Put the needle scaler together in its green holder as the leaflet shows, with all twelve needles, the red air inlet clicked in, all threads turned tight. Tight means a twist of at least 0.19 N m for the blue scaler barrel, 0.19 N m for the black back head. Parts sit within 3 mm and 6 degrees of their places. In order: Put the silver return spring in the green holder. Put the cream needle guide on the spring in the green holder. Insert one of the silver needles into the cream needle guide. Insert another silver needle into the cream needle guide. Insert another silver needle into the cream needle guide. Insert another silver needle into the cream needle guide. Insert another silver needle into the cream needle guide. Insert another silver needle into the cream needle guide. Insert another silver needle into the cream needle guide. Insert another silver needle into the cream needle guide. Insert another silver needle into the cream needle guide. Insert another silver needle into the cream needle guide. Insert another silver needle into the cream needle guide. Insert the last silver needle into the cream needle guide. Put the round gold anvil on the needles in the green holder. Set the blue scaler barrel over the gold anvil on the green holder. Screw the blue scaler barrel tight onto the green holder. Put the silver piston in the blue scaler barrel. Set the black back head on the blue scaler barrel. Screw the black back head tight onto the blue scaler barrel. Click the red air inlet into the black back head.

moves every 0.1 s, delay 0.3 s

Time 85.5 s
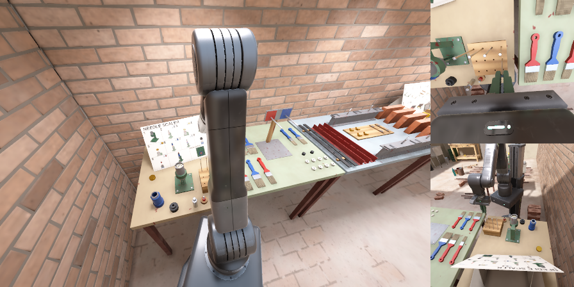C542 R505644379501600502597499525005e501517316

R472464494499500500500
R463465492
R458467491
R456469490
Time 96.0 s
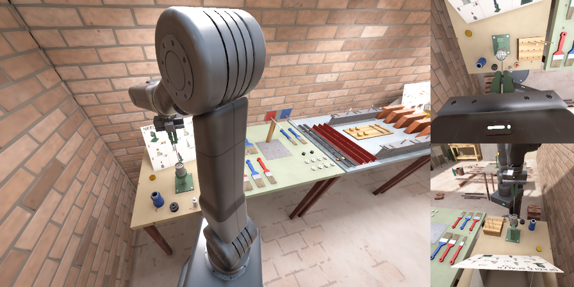C541 R452607368499600500597501524005e497512295

R500541499
R501545499
R501545500
R501543500
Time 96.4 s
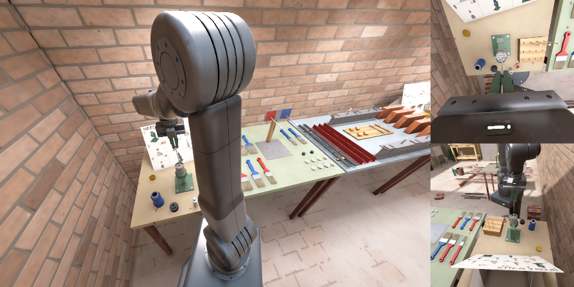C541 R452616368499600500597501524005e494513299

R501538499
R501528499
R501519499500500500513
R501509499
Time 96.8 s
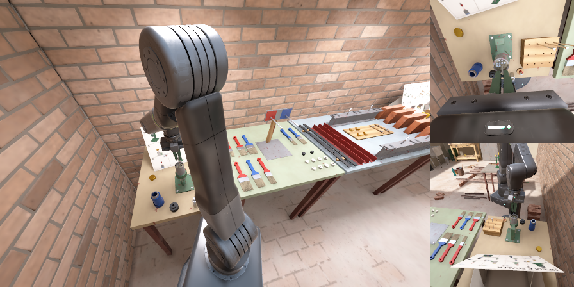C541 R452636368500600500597501524005e486516307

hold
R501499499
hold
hold
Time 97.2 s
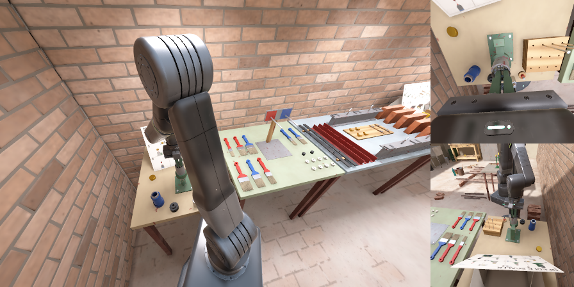C542 R452645368500600500597500524005e482519312

R501498500
R504489501
R509479504
R521478510501500500500
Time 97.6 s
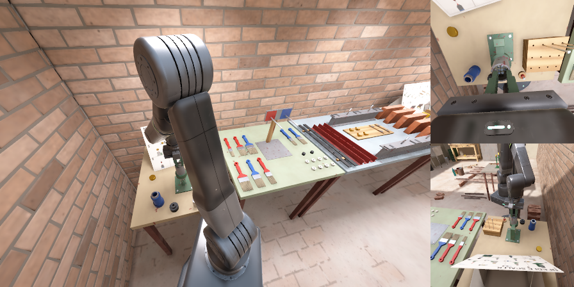C541 R452645368500600500597500524018e481519312

R532483516
R541491520
R545499523501500499500
R546507523
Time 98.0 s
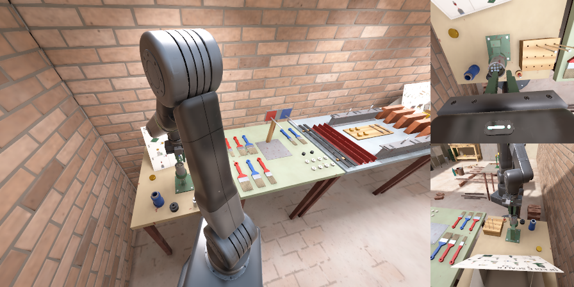C541 R457638371500600500597500524018e486517310

R543514521501500499500
R534522517
R524526511501500499500
R512524505
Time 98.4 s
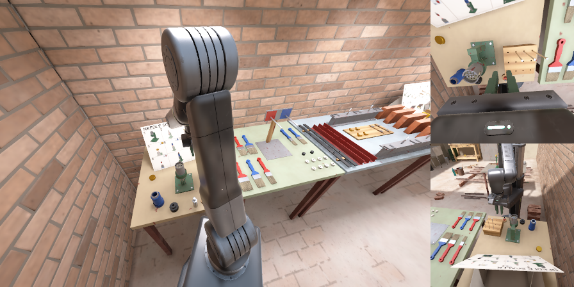C541 R475638380500600501597500524018e492517313

R504519501
R500510499
R500503499
hold
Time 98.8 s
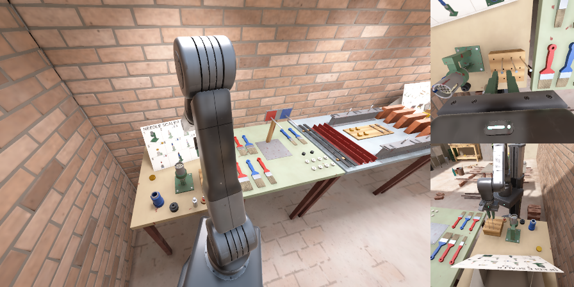C542 R486648386501600502597499524018e492520323

R501499499500500500482
hold
hold
hold
hold
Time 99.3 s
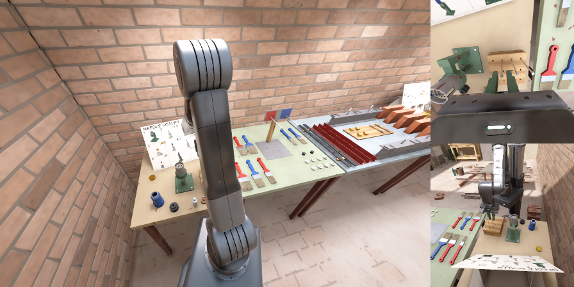C542 R486650386501600502597498525018e492521325

hold
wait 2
R500486499
R501470500
R501459499
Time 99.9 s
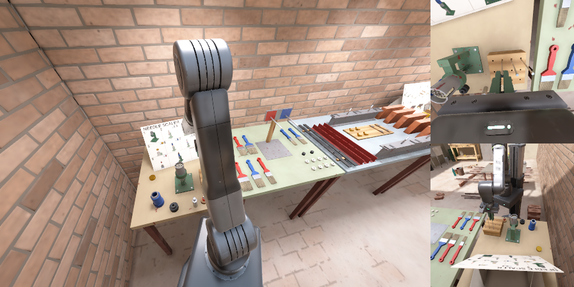C542 R486650386501600502597498524005e492521325

R500455499
R495456496
R488458493499500500500
R480459489
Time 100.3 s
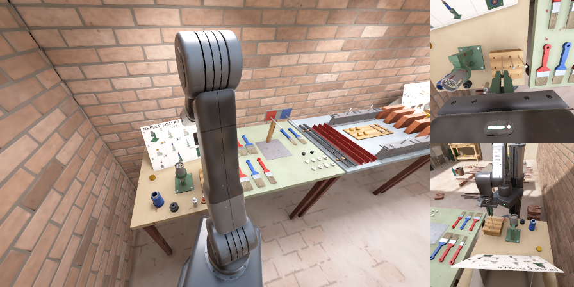C542 R486637386501600502597498524005e495518318

R474459485
R470461483
R468464482499500501500
R465467481
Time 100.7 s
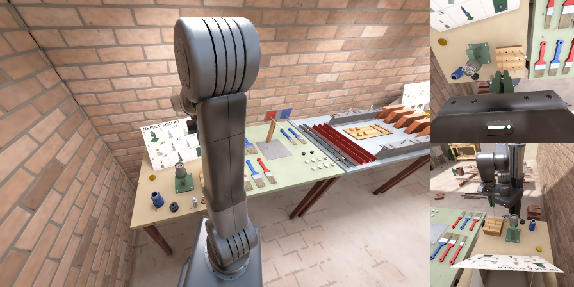C542 R479618382501600502597498524005e498514305

R464471480
R468480482
R474490485
R484501491
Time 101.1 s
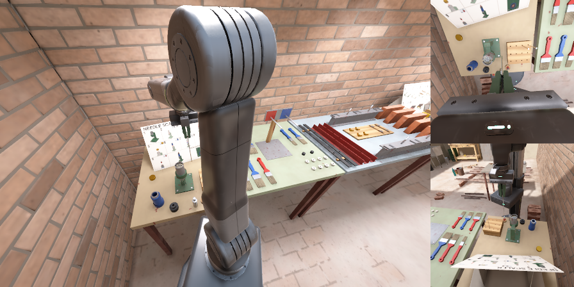C541 R464603374501600501597499524005e500512296

R493508496
R498508498
R500504499
hold
